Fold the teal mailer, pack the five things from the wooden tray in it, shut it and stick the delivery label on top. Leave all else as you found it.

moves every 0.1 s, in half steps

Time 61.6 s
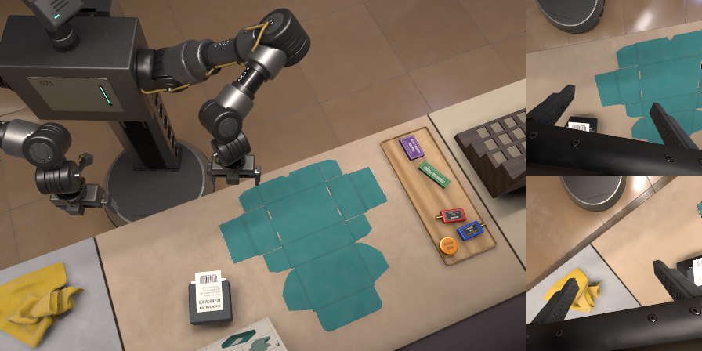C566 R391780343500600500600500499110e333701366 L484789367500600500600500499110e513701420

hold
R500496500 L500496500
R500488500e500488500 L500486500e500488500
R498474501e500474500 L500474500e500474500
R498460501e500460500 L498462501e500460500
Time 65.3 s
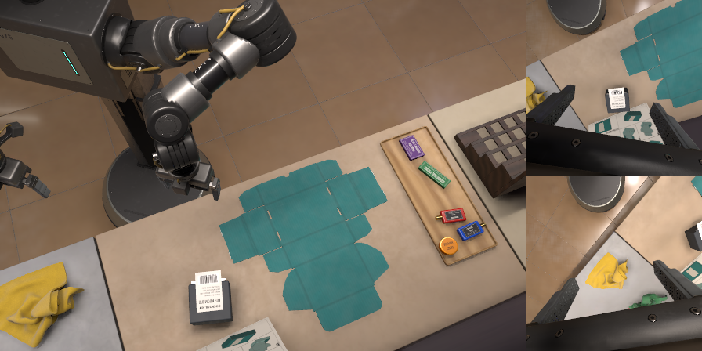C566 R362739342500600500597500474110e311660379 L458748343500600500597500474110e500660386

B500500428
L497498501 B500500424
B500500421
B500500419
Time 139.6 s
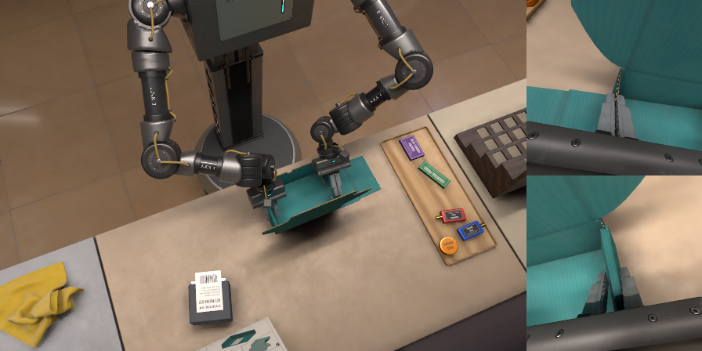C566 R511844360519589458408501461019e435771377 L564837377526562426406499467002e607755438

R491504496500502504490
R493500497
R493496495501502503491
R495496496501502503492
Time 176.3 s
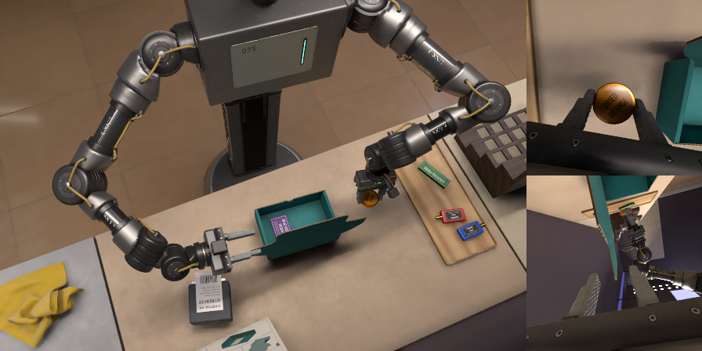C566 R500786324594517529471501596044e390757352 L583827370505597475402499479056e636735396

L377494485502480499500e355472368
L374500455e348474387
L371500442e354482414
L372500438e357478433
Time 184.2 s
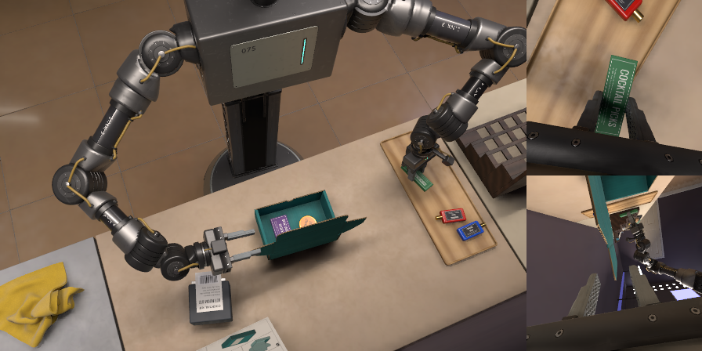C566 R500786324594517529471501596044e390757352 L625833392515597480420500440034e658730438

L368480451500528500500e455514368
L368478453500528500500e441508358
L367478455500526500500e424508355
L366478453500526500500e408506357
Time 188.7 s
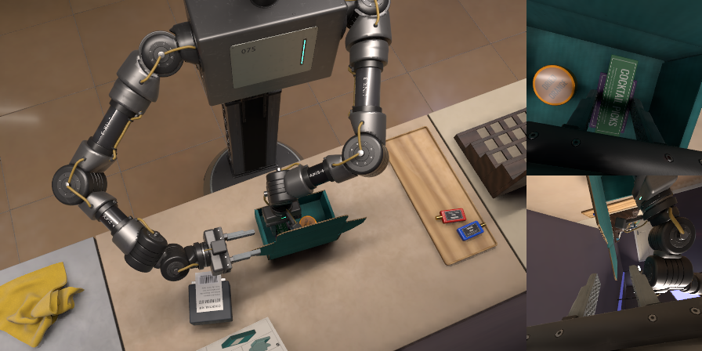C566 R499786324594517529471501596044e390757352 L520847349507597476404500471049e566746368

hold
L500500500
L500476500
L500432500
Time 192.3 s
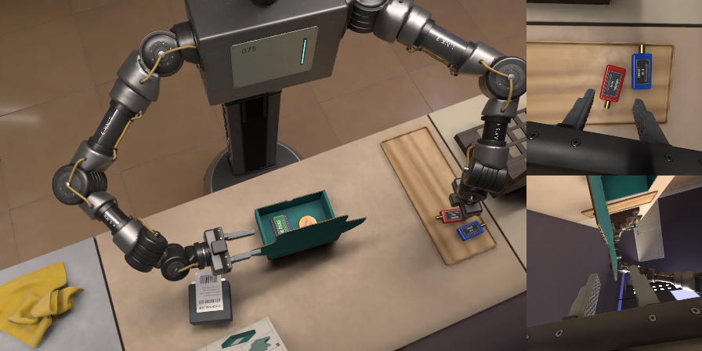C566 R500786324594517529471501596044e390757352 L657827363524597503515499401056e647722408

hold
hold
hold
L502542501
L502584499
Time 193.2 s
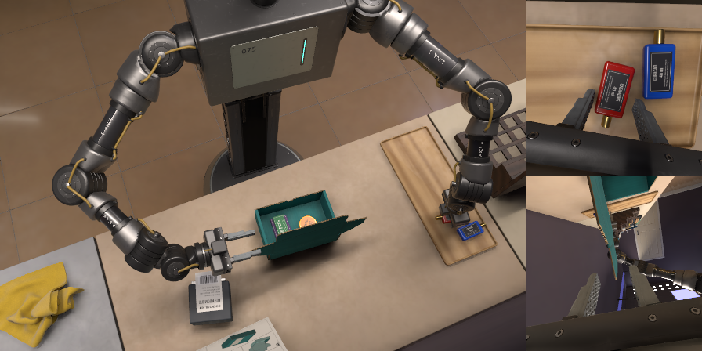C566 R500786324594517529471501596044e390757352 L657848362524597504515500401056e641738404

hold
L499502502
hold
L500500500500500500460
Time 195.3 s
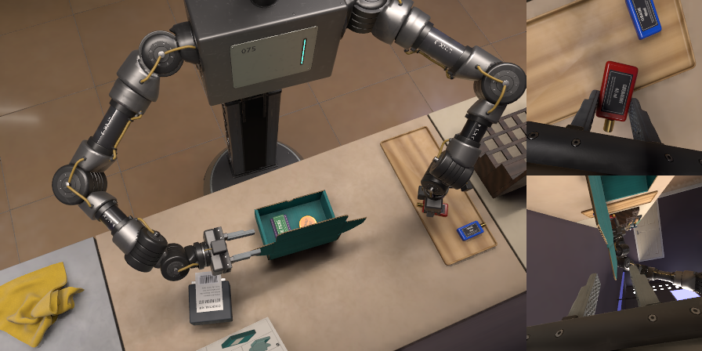C566 R499786324594517529471501596044e390757352 L633833366524597492472499404043e646727408

L365482519502568501500e483494472
L367482520502568501500e474496461
L369482522502568501500e466496453
L367480522499568502500e459496448
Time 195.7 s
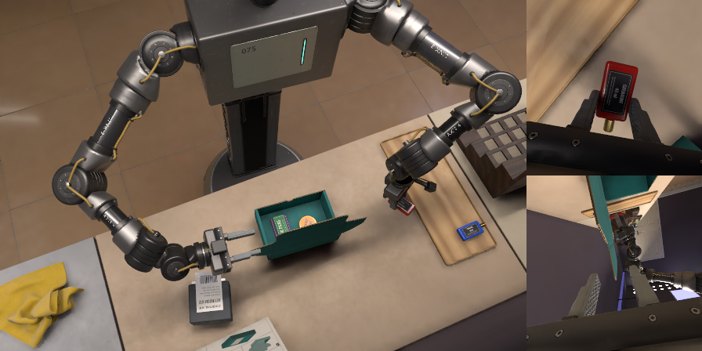C566 R500786324594517529471501596044e390757352 L607829369518597483431500428043e641726400

L367482520499566502500
L365482519500568500500
L366482517500564500500
L366488494500546500500
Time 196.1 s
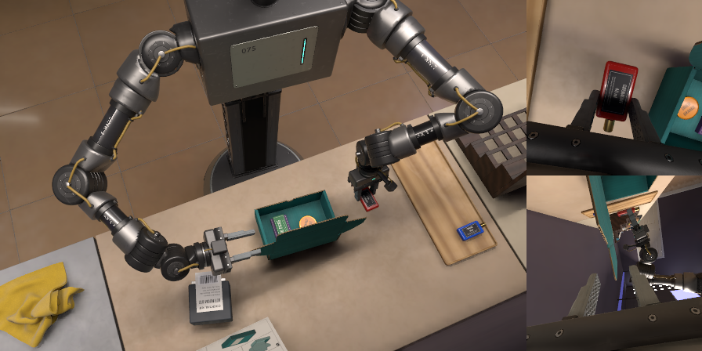C566 R500786324594517529471501596044e390757352 L580826372509597477407500464043e629727387

L368494466500524500500e377504414
L368500445e366500417
L368500439e366500432
L368500437500500500500
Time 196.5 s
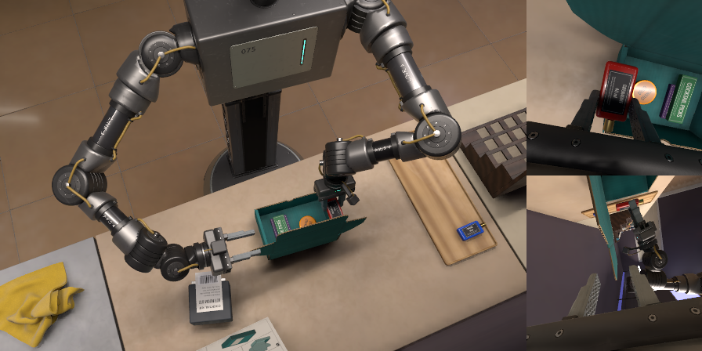C566 R499786324594517529471501596044e390757352 L554826361507597477404500470043e604728371

L379500442
L421498463
L467498486
hold
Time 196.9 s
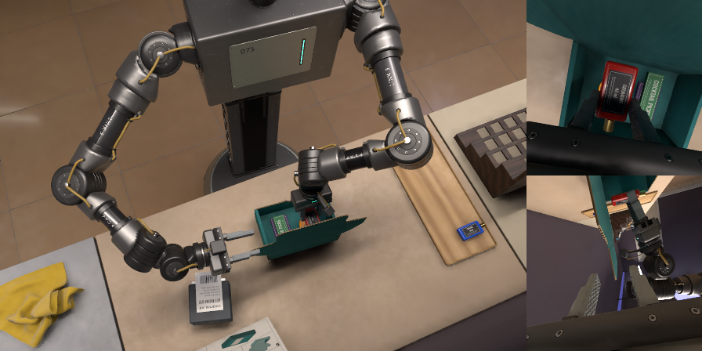C566 R499786324594517529471501596044e390757352 L540826355507597477404500471043e588729366

hold
hold
hold
hold
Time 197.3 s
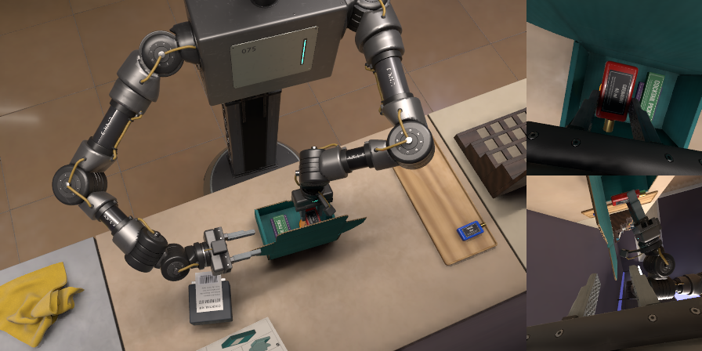C566 R499786324594517529471501596044e390757352 L540826355507597476404500471043e588729366

L500498500
hold
hold
hold
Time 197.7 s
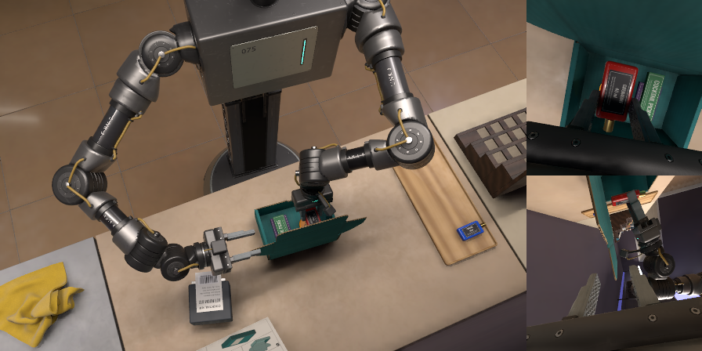C566 R500786324594517529471501596044e390757352 L540826355507597476404500470043e588729366

hold
hold
L500536500
L500570500
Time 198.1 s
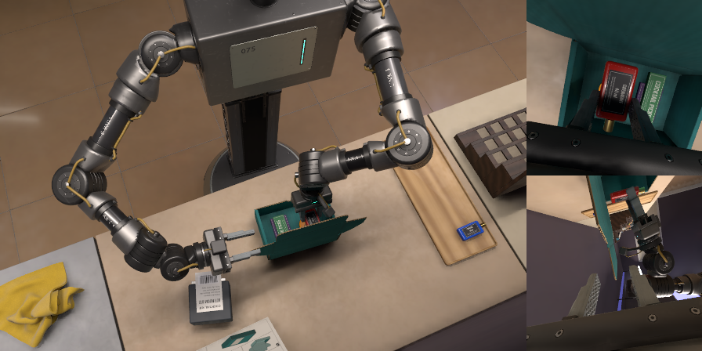C566 R499786324594517529471501596044e390757352 L540830355507597477404500470043e588730366

L500592500
L498586499
L499562502e493542510
L499534502499500502514
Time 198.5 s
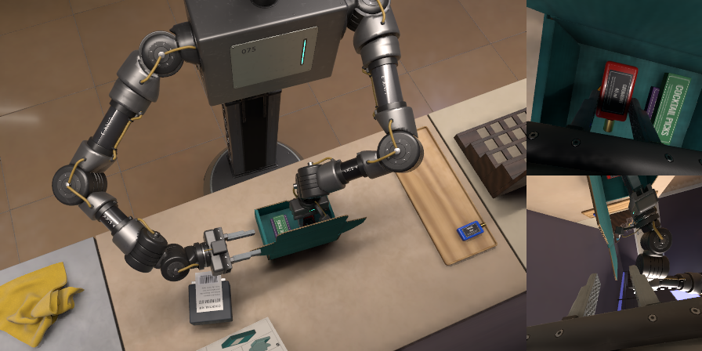C566 R500786324594517529471501596044e390757352 L540845354507597477404500470043e586743369

hold
L500504500500500500500
hold
hold
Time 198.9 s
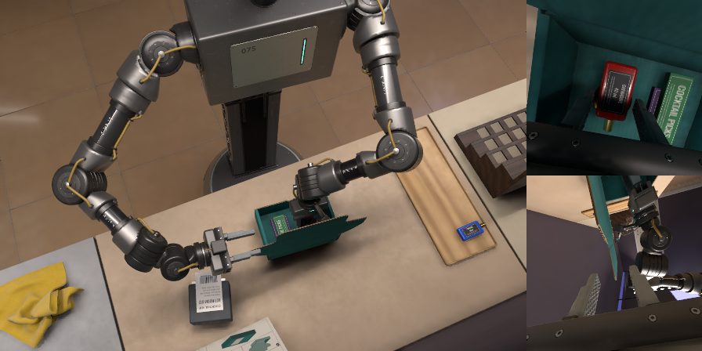C566 R499786324594517529471501596044e390757352 L540846354507597477404500470057e586744369

hold
L500456500
L503414503
L513398506
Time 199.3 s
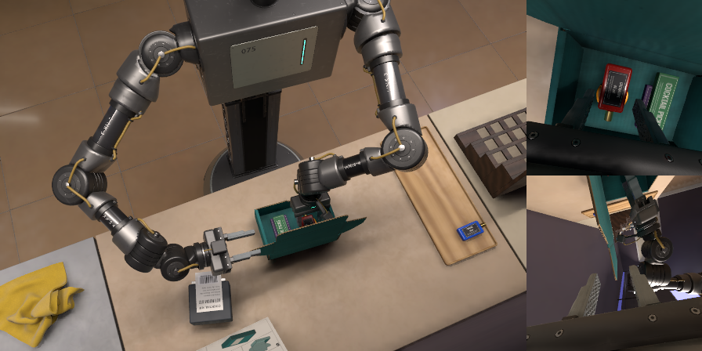C566 R499786324594517529471501596044e390757352 L540835355507597476404499471057e587738368

L530414517500500500505
L570446533e566448509
L604476549500500500508e598472529
L624494559e618488545
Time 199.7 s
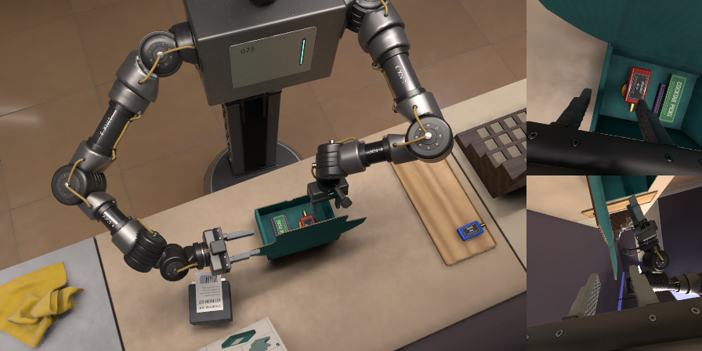C566 R499786324594517529471501596044e390757352 L555826362507597476404499471065e600728370

L630496563502498501503
L628498554502492501500
L624498538501484498500
L627500508501464498500
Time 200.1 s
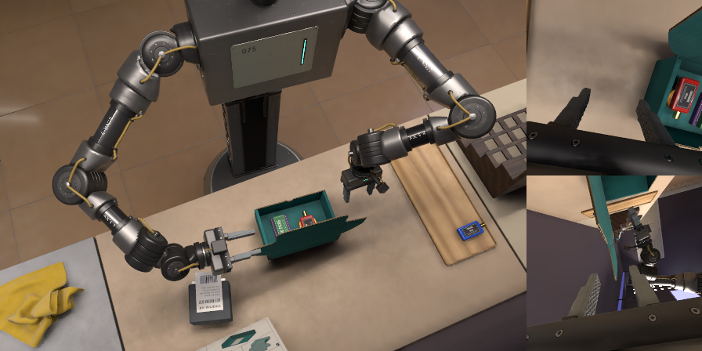C566 R500786324594517529471501596044e390757352 L580825372509597477407500463068e625727384

L630500484500448500500e583476572
L632502468500436500500e569478564
L633502466500434500500e554482557
L631502465502434501500
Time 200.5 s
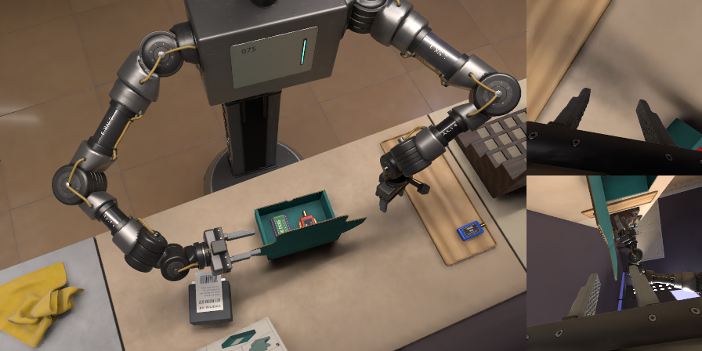C566 R500786324594517529471501596044e390757352 L607826366517597483431499428068e639723397

L630500467500436500500
L630500467500436500500
L630500467500434500500
L627500466501434498500
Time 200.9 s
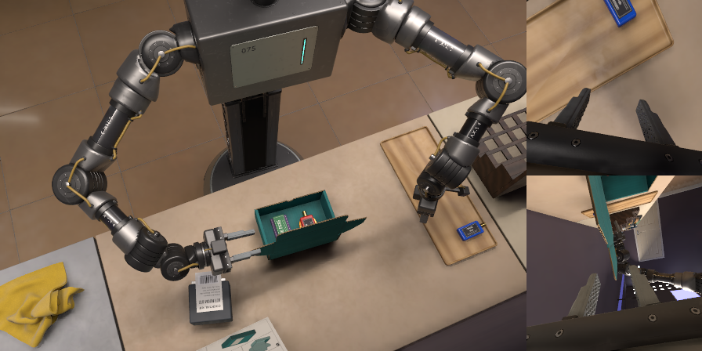C566 R499786324594517529471501596044e390757352 L633826360522597493470500405068e645722405

L628502469501434498500e497506497
L626500468498436499500e491506487
L624500469498438499500
L610500472501444498500
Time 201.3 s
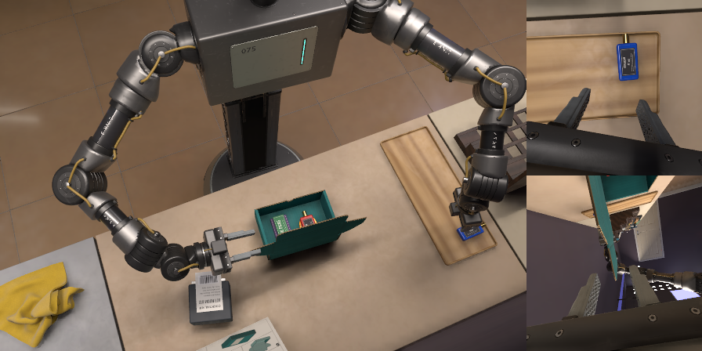C566 R500786324594517529471501596044e390757352 L658826354523597503514500401068e644724403

L597502474501450498500
L581502478501458498500
L548500487501476498500
hold
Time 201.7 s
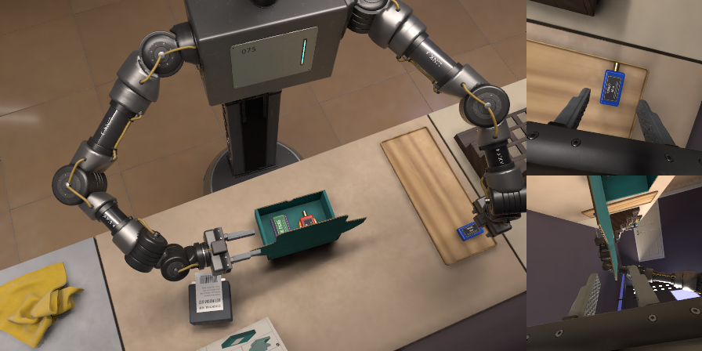C566 R500786324594517529471501596044e390757352 L672826350522597509537500407068e636730394

hold
L499500502498500499500
L500500500
L501502498
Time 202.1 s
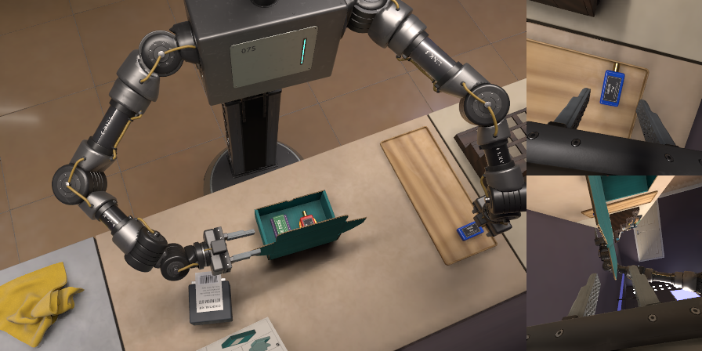C566 R500786324594517529471501596044e390757352 L672826351522597508537500407068e636730395

L499532498
L500572500
L499600502
L504606501e412612466
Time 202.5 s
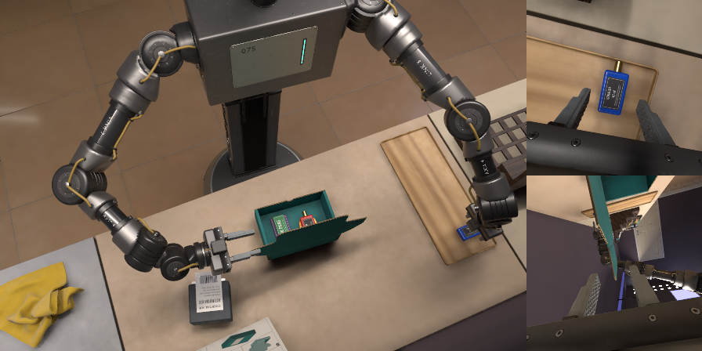C566 R499786324594517529471501596044e390757352 L672841351522597509537500407068e629741391

L502582499e412604474
L499546496
L499518498
hold
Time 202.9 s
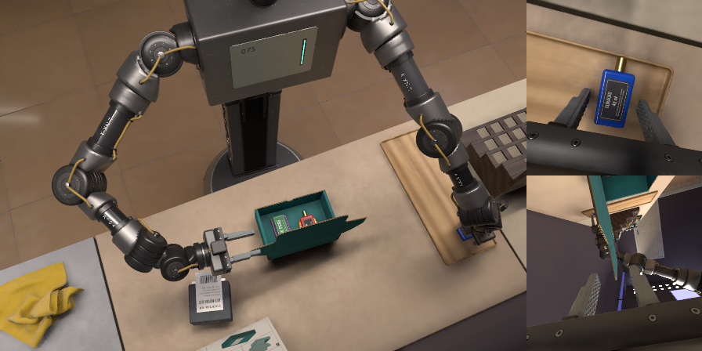C566 R499786324594517529471501596044e390757352 L672850351522597509537500407068e617755388

hold
hold
L501500498500500500460
L501500498500500500460
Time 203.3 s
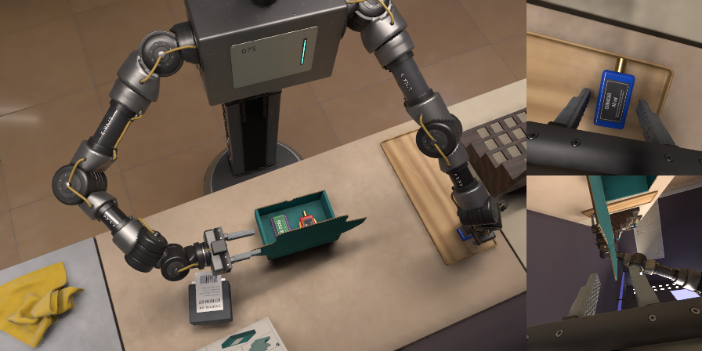C566 R500786324594517529471501596044e390757352 L672850350522597508537500407064e617755388

L498500499500500500460
L499500502500500500460
L500500500500500500460
L502500501500500500490
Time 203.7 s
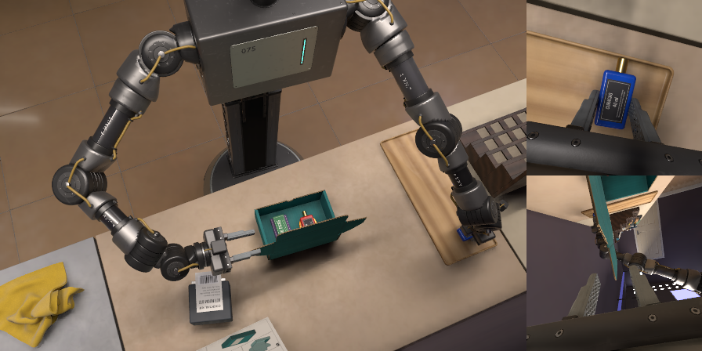C566 R499786324594517529471501596044e390757352 L672850350522597508537500407043e617755388

L500500500500500500490
L500500500500500500490
hold
hold
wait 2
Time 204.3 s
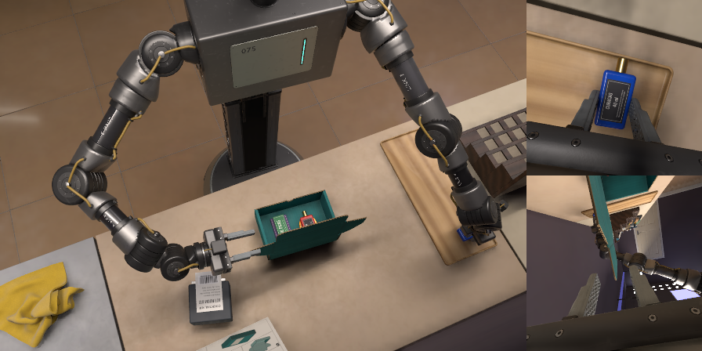C566 R499786324594517529471501596044e390757352 L672850350522597508537500407043e617755388

L501468502e539450503
L499434502e575410514
L491418502500504500500e592398529
L464444510502518501500e584422547
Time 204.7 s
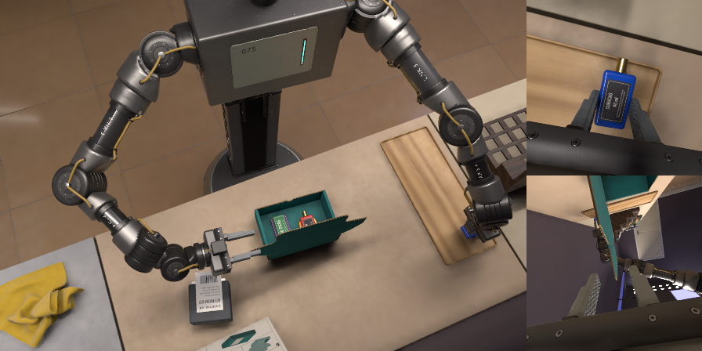C566 R500786324594517529471501596044e390757352 L671840351523597508536500407043e629742391

L441468516502530501500e572450561
L426480518499536502500e563474564
L410482522499546502500e552482559
L385484529500558500500e540480547
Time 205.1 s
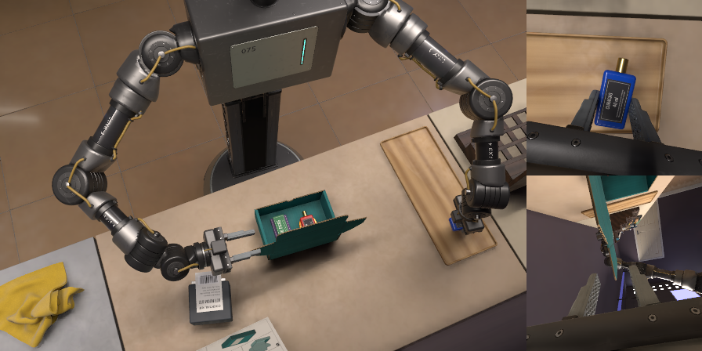C566 R499786324594517529471501596044e390757352 L658835354524597503513500401043e642735403

L367484534500568500500
L358484536500570500500
L360484536501570502500
L360484536502570501500
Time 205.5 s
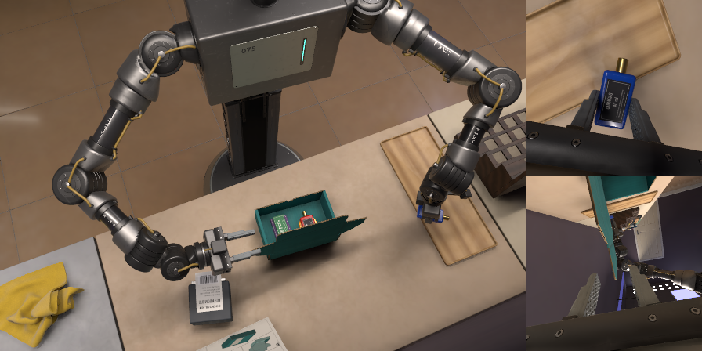C566 R499786324594517529471501596044e390757352 L631832360523597491466499406043e645732407

L360486538502570501500e481494472
L358486538502570501500e471492456
L358484538502570501500e462492445
L358484538502570501500
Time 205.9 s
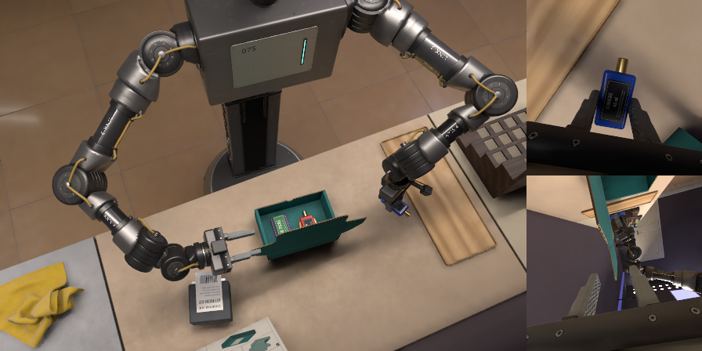C566 R500786324594517529471501596044e390757352 L603828367517597481426500433043e640731400

L359486534502566501500
L358488529502562501500
L358490502500544500500e387498402
L361496470500522500500e359482397
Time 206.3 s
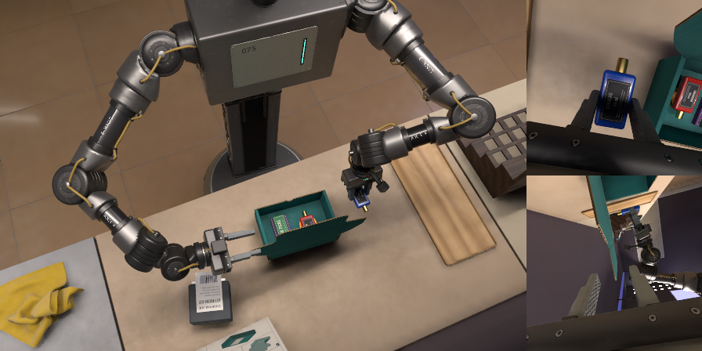C566 R500786324594517529471501596044e390757352 L575826372508597476405500468043e624732384

L361498447e352484409
L359500440e353484426
L361500441e358488444
L363498441
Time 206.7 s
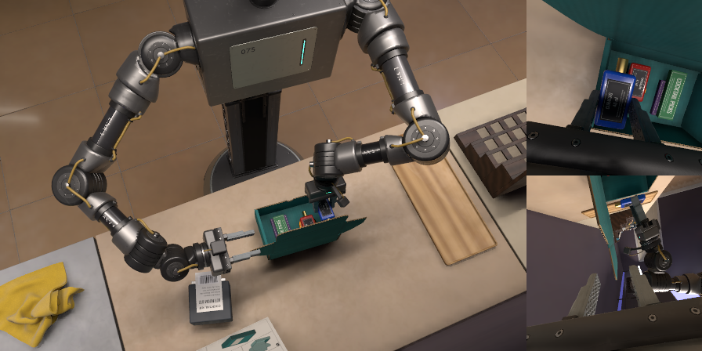C566 R499786324594517529471501596044e390757352 L547826360507597477404500471043e594729368

L364498444
L364500444
L400500458
L450498479
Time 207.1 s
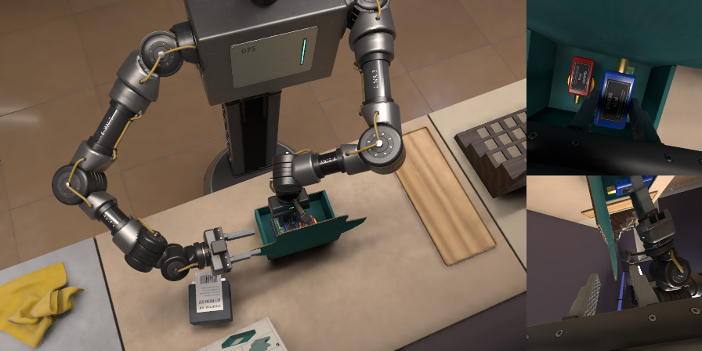C566 R499786324594517529471501596044e390757352 L522826349508597477404501471043e570731364

L491498495
hold
L506500502
hold
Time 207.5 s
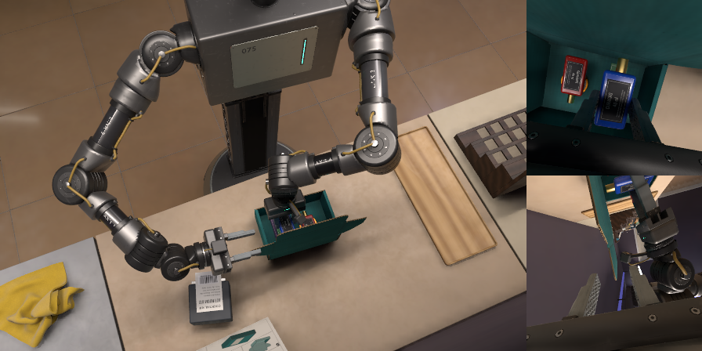C566 R500786324594517529471501596044e390757352 L521826349507597477404500471043e569731364

hold
L498522501
L499552502
L501574504
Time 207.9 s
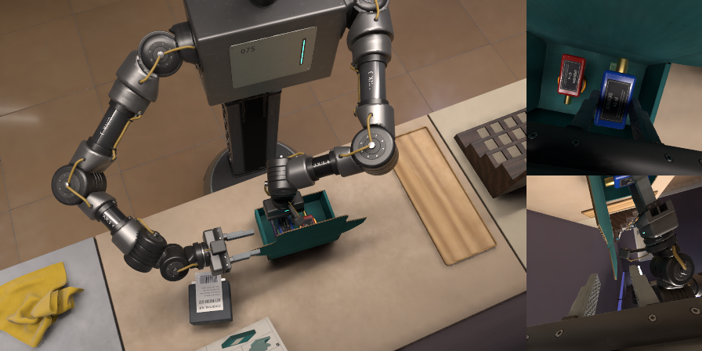C566 R499786324594517529471501596044e390757352 L520831349507597477404500471043e568734365

L501576504
L499560504
L498538501500500500514
L498516499
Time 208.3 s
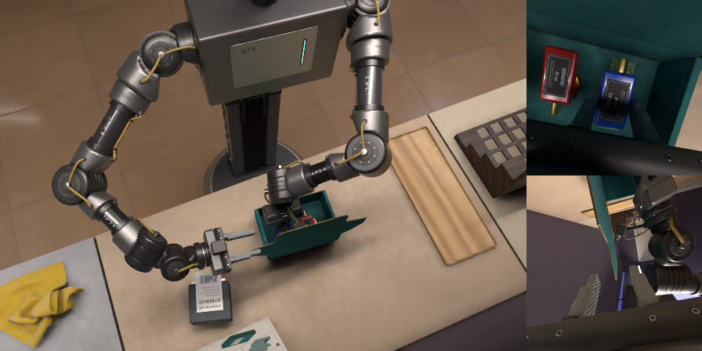C566 R499786324594517529471501596044e390757352 L520843349507597477404500471043e567743367

hold
L501500502
hold
hold
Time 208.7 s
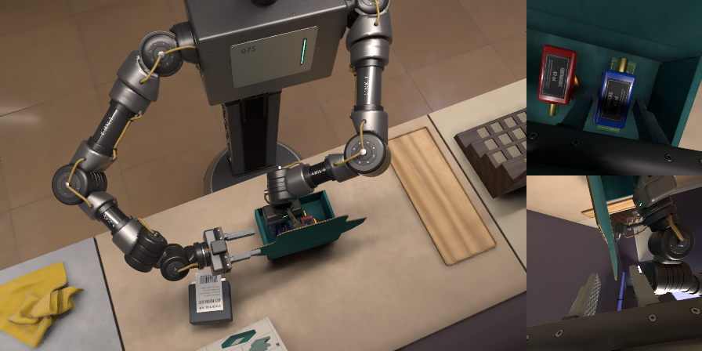C566 R499786324594517529471501596044e390757352 L520844349507597477404500471057e567744367

hold
L499454502e505462489
R502500501 L505412504499500502500e513434483
R506498502 L529406508498494508500
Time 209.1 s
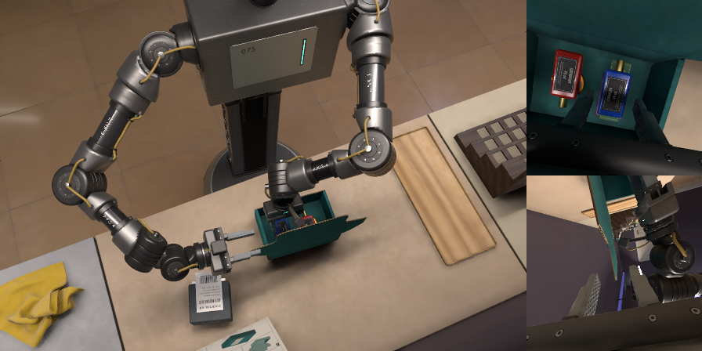C566 R499786324594517529471501596044e390757352 L520833350506597476404499470057e568737365

R513500504 L561430520496488513497
R522500504 L598456529494480521500
R530500505501500502500 L623476536493476525500
R532498503 L636484540494472529500
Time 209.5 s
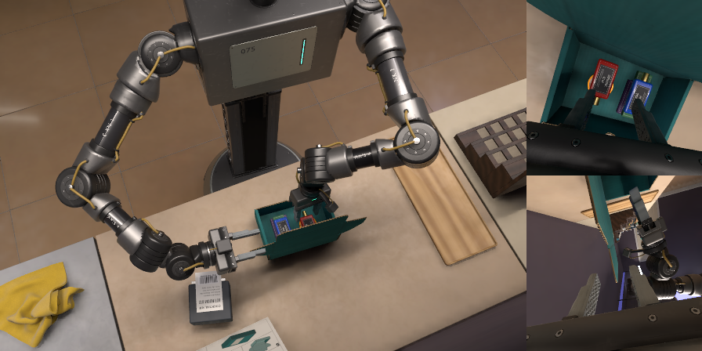C566 R504786325594517529471500596044e392758351 L540825356496596472411484458054e593732368

R530498505 L638486542493472531497e706506595
R528500504 L638486542493472531500e706506629
R527500506 L631488542494474529500
R526500505 L620486537497472532500
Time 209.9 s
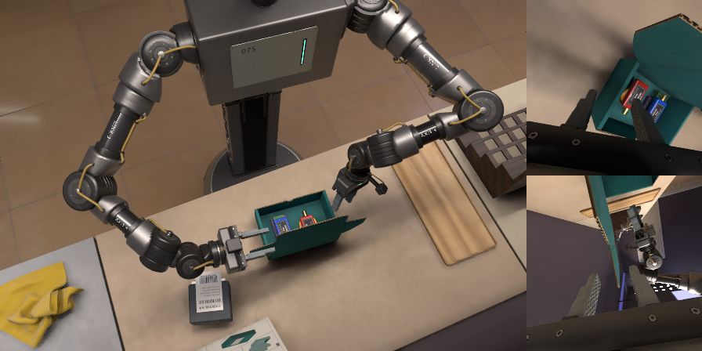C566 R509786326594518529471500596044e396759349 L566822364482592465426464443051e633733392

R524500505502500501497 L602486530503472538500
R521498506 L564486517515472548500
R517500505 L528486504527474558500
R514500502 L506482495533474564500
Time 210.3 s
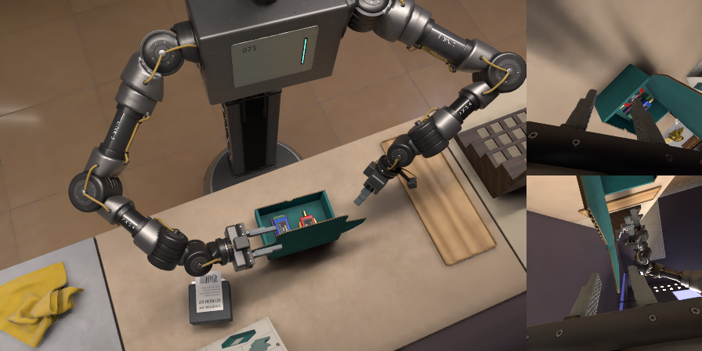C566 R514786327594518529471500596041e399761349 L578819367458586470453451426051e652734420

R514502502500500500496 L502480494537474565503
R517500505 L503480497537474565500
R519500508500500500497 L505480497535474564500
R519498506 L507478496535474566500e503524526
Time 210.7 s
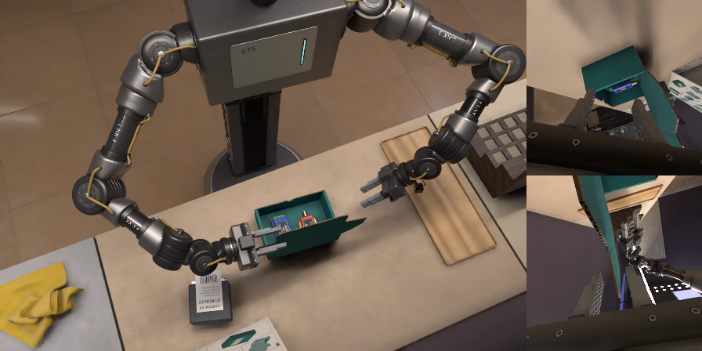C566 R517786328594518529471500596034e401762348 L578815366428565479490459409054e655736429

R517498505 L508476494535474566500
R515500504 L509474492535474564500
R515502504500500500493 L509476490535474564503
R515500504 L510476486534476562500
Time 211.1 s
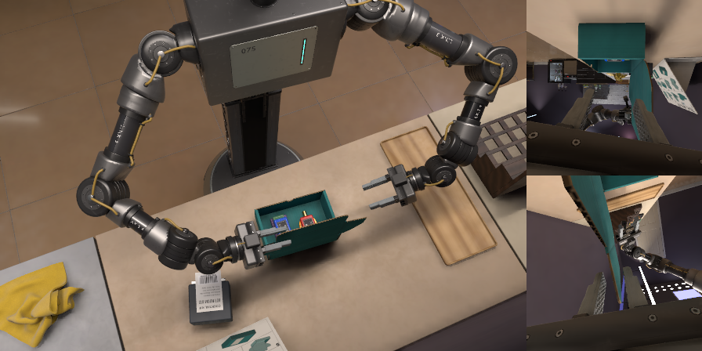C566 R520787329594518529471500596027e403763347 L581810364409534476520484403057e654743434

R513498506500500500482 L511480476530480555505
R509498505 L513486448519486535500
R504500501500500500487 L511494418
L512498395
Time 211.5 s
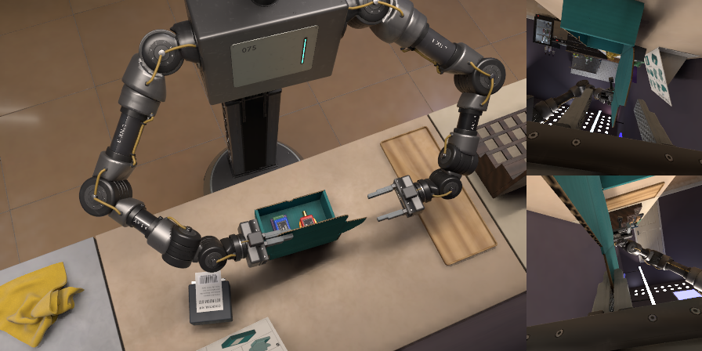C566 R522786330594518529470500596002e404763347 L584808353406517471529500404062e650752431

L507500392500500500500
L494500398
L478500417500500500503
L462500453
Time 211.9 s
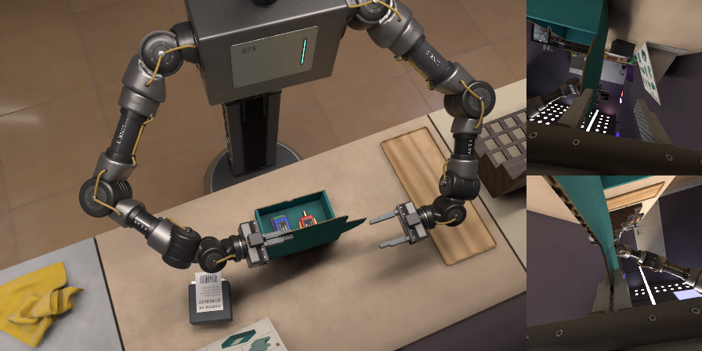C566 R522786329594518529471499596002e404763347 L582808334406517472529500404062e641755415

L451500496
L448500535
L451500554
L444498557e520504539
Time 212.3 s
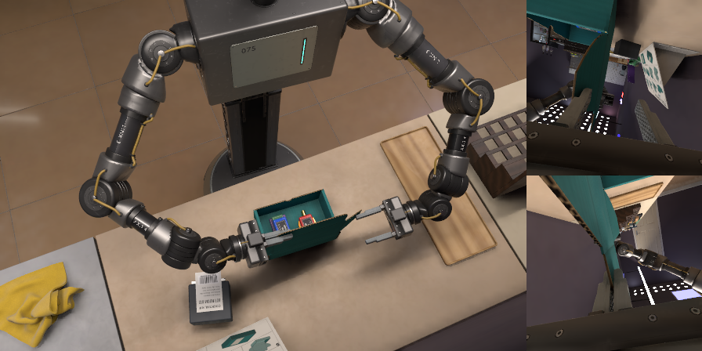C566 R522786330594518531469499595002e405763347 L572808341406518471529500404065e642757418

L431498544e510508524
L421498521e495514503
L420500502500500500460e482520489
L423500484e472520473
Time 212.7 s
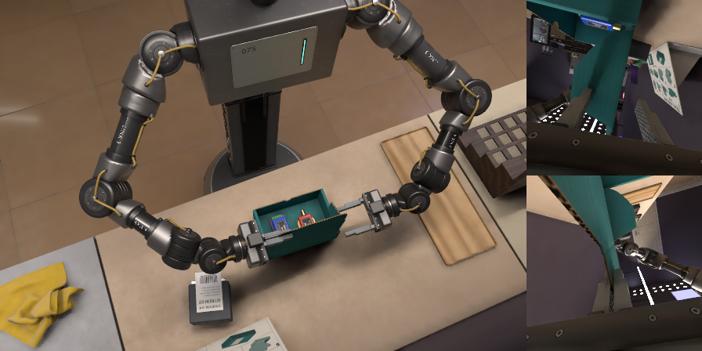C566 R522786329593518531469499595002e405763346 L557808344406518471529500404062e642759419

L433500472499500502460e467518463
L458500473500500500460
L480500482500500500460
L495500490
